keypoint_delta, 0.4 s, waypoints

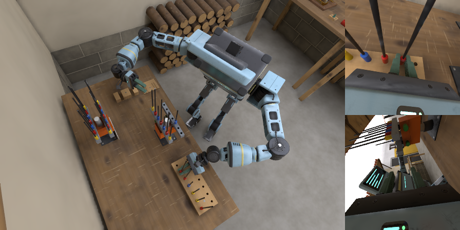R -105 938 670, 82 0 -57, 0 100 0, 44. L 121 1071 214, -76 57 -33, -40 0 92, 14. Base. Camera 1876, 6 88 47, 100 -7 0

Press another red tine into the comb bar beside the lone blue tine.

R500500500 L501483501504501487494501512 B500500500
